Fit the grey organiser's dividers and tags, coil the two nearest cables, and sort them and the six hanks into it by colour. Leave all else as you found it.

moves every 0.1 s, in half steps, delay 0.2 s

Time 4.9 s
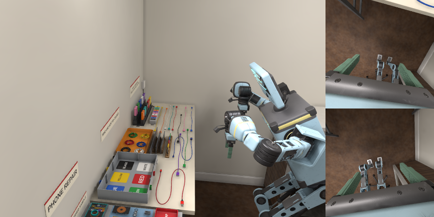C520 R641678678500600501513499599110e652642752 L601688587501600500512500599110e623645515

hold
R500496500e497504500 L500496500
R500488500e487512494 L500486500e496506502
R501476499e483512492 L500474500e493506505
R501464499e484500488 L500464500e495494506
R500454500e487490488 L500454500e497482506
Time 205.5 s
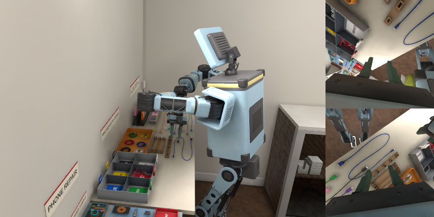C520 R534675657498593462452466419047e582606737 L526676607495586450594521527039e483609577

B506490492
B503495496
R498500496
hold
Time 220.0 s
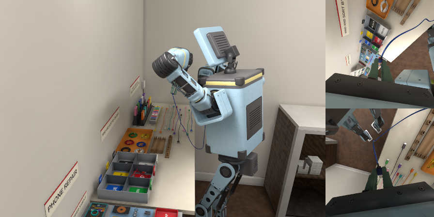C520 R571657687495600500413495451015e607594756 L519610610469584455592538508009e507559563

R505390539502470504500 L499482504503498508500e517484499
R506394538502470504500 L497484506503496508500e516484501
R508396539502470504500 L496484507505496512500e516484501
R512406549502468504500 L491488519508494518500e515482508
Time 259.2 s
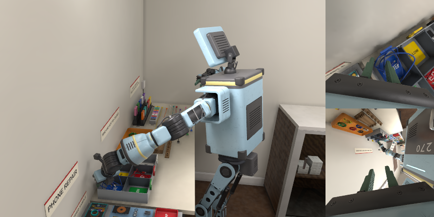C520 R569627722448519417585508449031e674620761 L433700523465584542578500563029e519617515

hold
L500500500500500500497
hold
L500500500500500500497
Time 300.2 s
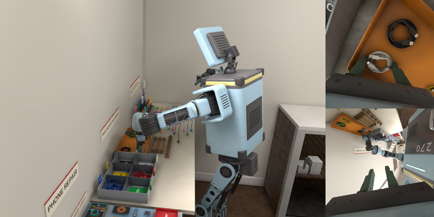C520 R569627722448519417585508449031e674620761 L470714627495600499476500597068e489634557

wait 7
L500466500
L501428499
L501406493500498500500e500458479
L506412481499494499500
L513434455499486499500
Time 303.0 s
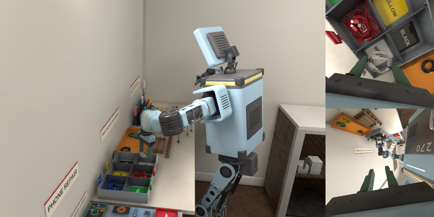C520 R569627722448519417585508449031e674620761 L483695584496600497437500578068e513615519

L500570500
L500552500
L500536500
L499518501
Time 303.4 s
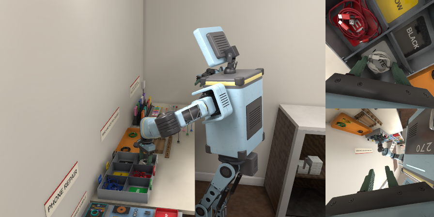C520 R569627722448519417585508449031e674620761 L483710584495600497438499578068e509619522

L500506500
hold
L501500499500500500510
L500500500500500500509
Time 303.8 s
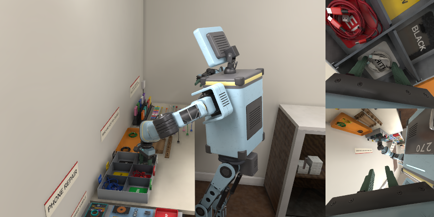C520 R569627722448519417585508449031e674620761 L483714584495600497438499578068e509620523

hold
hold
hold
hold
L500460500
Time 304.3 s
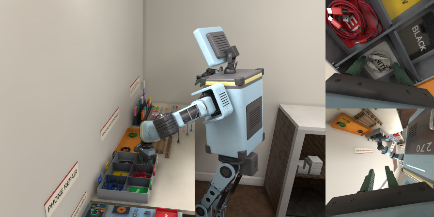C520 R569627722448519417585508449031e674620761 L483714584495600497438499578077e509620523

L500418503500500497500
L500400508
L500410521499502499500
L496442555499506499500
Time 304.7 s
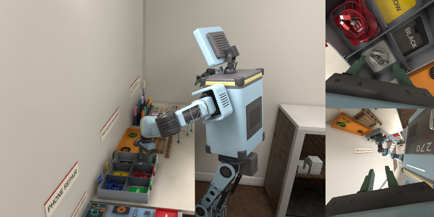C520 R569627722448519417585508449031e674620761 L483700585496600497438500578077e512616520

L493476591500512500500
L491498608500514500500e428532577
L492506611500514500503
L489506611500514500500
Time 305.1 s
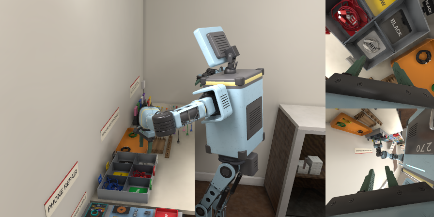C520 R569627722448519417585508449031e674620761 L482692601496600497443500582077e502620530

L493508609500514500500
L492508611500514500500
L492508611500514500500
L492508611501514501500
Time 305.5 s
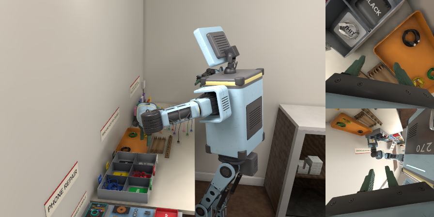C520 R569627722448519417585508449031e674620761 L480694625496600497452501588080e490626551

L493508609501514501503
L493508609500516500500e480510606
L492508611500516500500
L492508611501514501500
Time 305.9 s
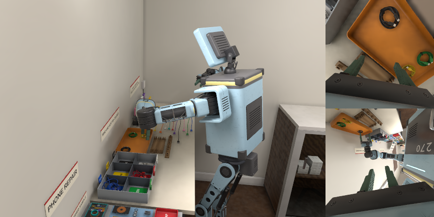C520 R569627722448519417585508449031e674620761 L478696648496600497462501593083e484630574

L493508609503514500500
L491506608503514500500
L493506601501514501500
L496504564
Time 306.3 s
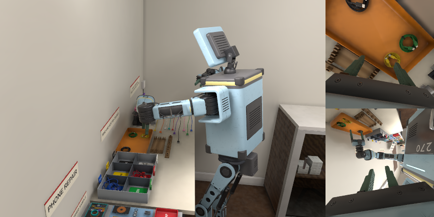C520 R569627722448519417585508449031e674620761 L476698672496600499472500596083e485632597

L497502521
L496500499500500500500
L498500496
hold
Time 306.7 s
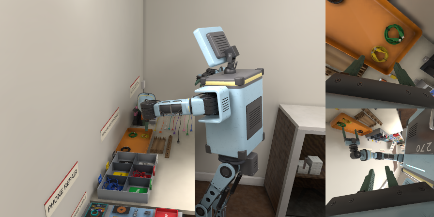C520 R569627722448519417585508449031e674620761 L476698680495600499476500597083e486633605

L501506501
L500532503
L499556504501500501500
L502558504
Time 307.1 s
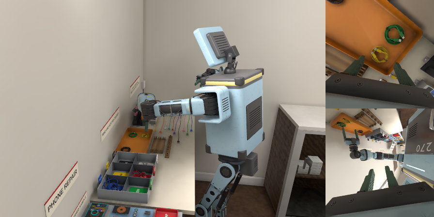C520 R569627722448519417585508449031e674620761 L476701681496600499476500597083e487634606

L500548503
L499542501
L500538500
L500524500
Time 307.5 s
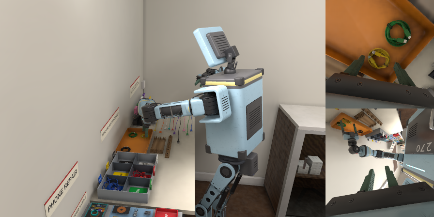C520 R569627722448519417585508449031e674620761 L476712681495600499476499597083e489639607

hold
hold
L500504500500500500494
hold
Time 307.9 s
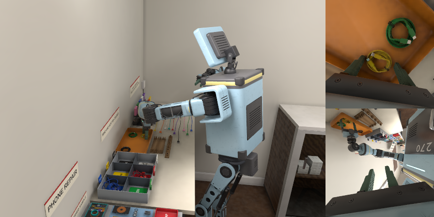C520 R569627722448519417585508449031e674620761 L476714681495600499476500597083e489641608

hold
L500504500500500500494
hold
L500504500501500501494
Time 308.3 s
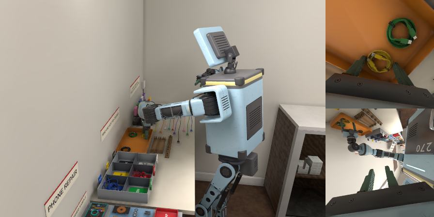C520 R569627722448519417585508449031e674620761 L476714681495600499476500597072e489641608

hold
L500504500500500500494
hold
hold
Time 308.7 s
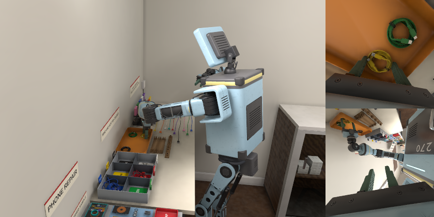C520 R569627722448519417585508449031e674620761 L476714681495600499476500597068e489641608

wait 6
L500460500
L500418497
L496396486
L495410466500498500500
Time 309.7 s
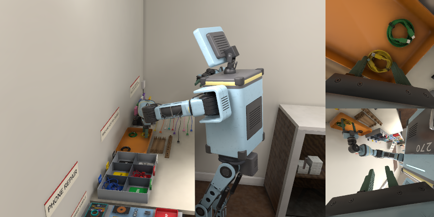C520 R569627722448519417585508449031e674620761 L476706681495600500476499597068e488637606

L488438435500494500500
L481470408499490499500
L476492392497488500500
L476500387499488501500
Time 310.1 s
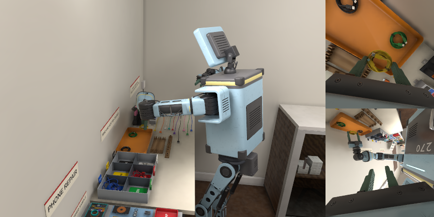C520 R569627722448519417585508449031e674620761 L473692669494600499472499596068e484630593

L477504388499488501500
L479504389499488501500
L479504389500488500500
L477504388500490500500
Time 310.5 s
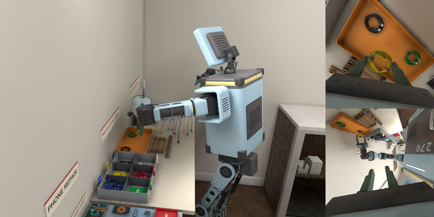C520 R569627722448519417585508449031e674620761 L468692644493600498464499593068e484628570

L476504387499490501500
L477502388499488501500
L479502389497488500500
L479504389497488500500
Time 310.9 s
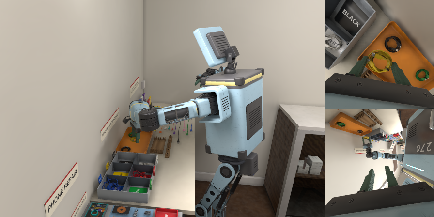C520 R569627722448519417585508449031e674620761 L463693620492600497456499590068e490626549

L477504388500488500500
L477502388500488500500
L477502388499490501500
L477504388499490501500
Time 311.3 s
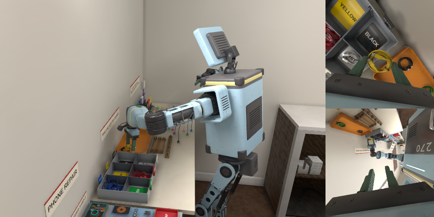C520 R569627722448519417585508449031e674620761 L458694596493600496448499586068e500622533

L477504388499488501500
L477502388499488501500
L477502388499488501500
L480502396499490501500
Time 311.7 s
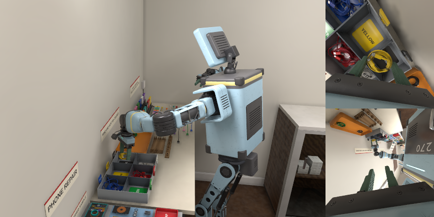C520 R569627722448519417585508449031e674620761 L453694572492600495441499581068e509617522

L488502435
L496500478500498500500
hold
hold
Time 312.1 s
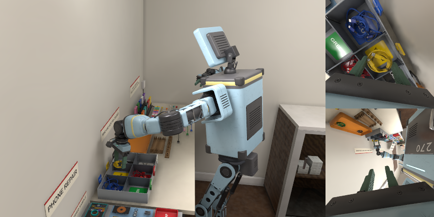C520 R569627722448519417585508449031e674620761 L450695557492599494438499578068e514614518

hold
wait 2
L500502503
hold
hold
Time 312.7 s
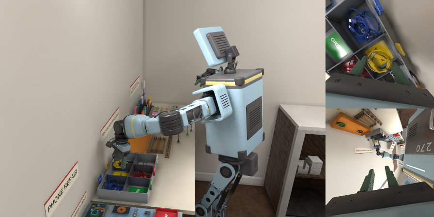C520 R569627722448519417585508449031e674620761 L450695558492599494438499578068e514614519

hold
L499532499
L499564499499498499500
L501574499
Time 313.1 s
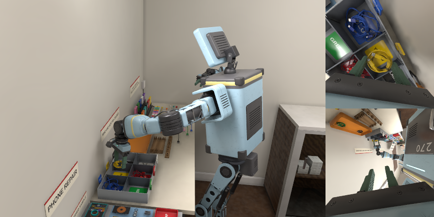C520 R569627722448519417585508449031e674620761 L450697558492599494437499578068e513615519

L500566500
L500550500
L500534500
L500518500
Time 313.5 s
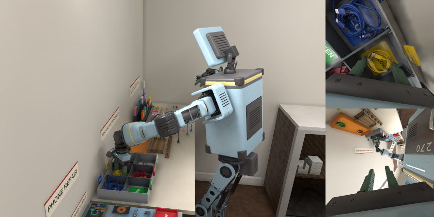C520 R569627722448519417585508449031e674620761 L450711558492599493437500578068e509619523

hold
hold
L500498500500500500510
L500498500500500500509
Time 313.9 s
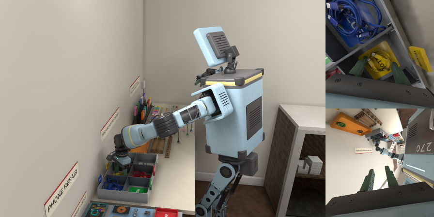C520 R569627722448519417585508449031e674620761 L450714558492599493437500578068e508619523

hold
hold
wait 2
L501460499
L501420501500502500500
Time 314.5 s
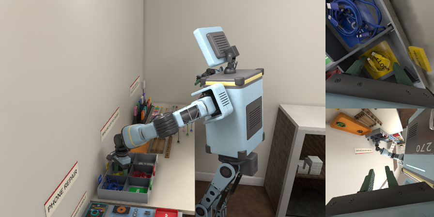C520 R569627722448519417585508449031e674620761 L450713558492599493437500578077e508619523

L502404507
L501412520500506500500
L497442554500514500500
L496476588501522499503
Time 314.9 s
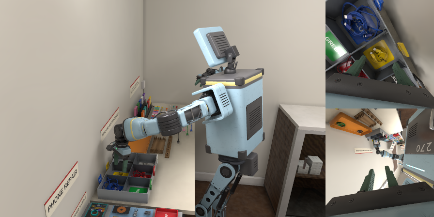C520 R569627722448519417585508449031e674620761 L451695560492599494439500579077e513615519

L496500606501526499500
L496508609501526499500
L497512608500526497500
L497512608500526497500
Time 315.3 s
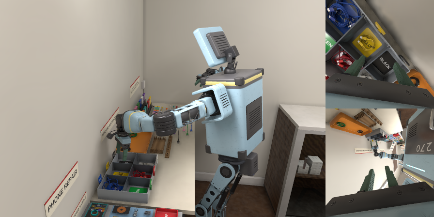C520 R569627722448519417585508449031e674620761 L450693580492600496454500589080e505620527

L497512608501526499500
L496512609501526499500e454522572
L496510609501526499503
L497510611501528499500
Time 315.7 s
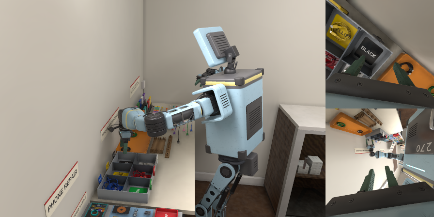C520 R569627722448519417585508449031e674620761 L449696603493600498472500596080e494626541

L497512608500528497500
L498510601500524497500
L499506564501514499500
hold
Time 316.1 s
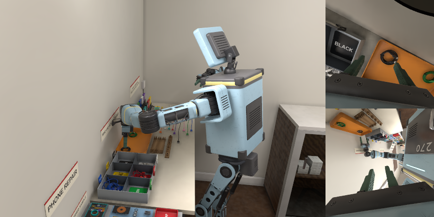C520 R569627722448519417585508449031e674620761 L449698627495600499491500600083e487631560

hold
hold
hold
hold
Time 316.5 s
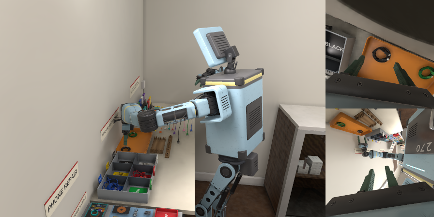C520 R569627722448519417585508449031e674620761 L449698629495600500493500600083e486631562

L497530506500492500500
L496558510500484500500
L498562509499488499500
L497548506500494500500
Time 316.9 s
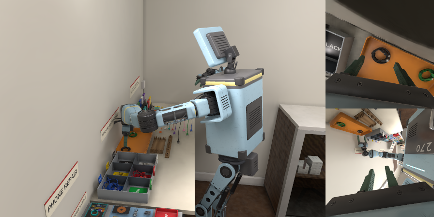C520 R569627722448519417585508449031e674620761 L448704630495600500487500599083e486634564

L500542500
L501538499
L500524500
hold
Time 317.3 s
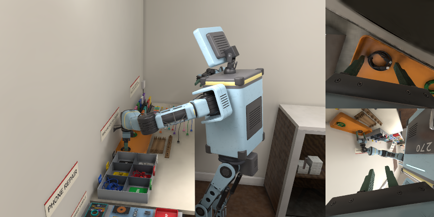C520 R569627722448519417585508449031e674620761 L448714631495600499485500599083e487638566

hold
L500504500500500500494
hold
L500504500500500500494
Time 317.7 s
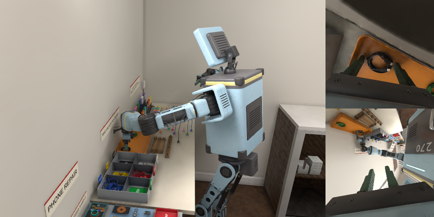C520 R569627722448519417585508449031e674620761 L448714631495600499485500599078e487638567

hold
L501504499500500500494
hold
L501504499500500500494
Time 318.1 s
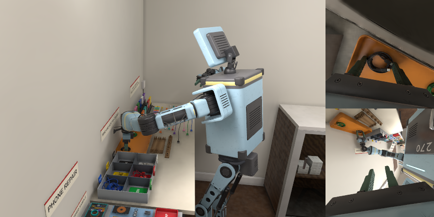C520 R569627722448519417585508449031e674620761 L448714631495600500485500599069e487638567

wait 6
L500464497
L500426497
L498404493500498500500
L505414480499494499500
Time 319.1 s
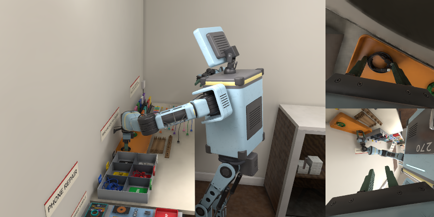C520 R569627722448519417585508449031e674620761 L448710631495600500485500599069e487635565

L507436453499482501500
L509462424499472501500
L511486407499468501500
L512500400499468501500
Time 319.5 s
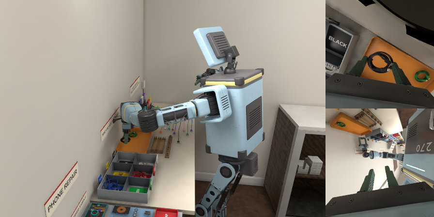C520 R569627722448519417585508449031e674620761 L449693624494600498476500597069e488629555

L512506400499466504500
L512506400499466504500
L513506402497466503500
L512506409497468500500
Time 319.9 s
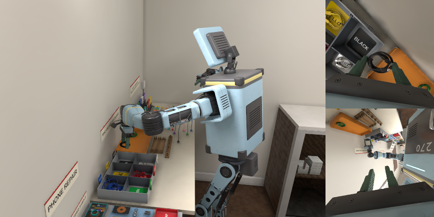C520 R569627722448519417585508449031e674620761 L451693602492600496453500588069e496625538

L507504442497480500500
hold
hold
L500500503500500500500
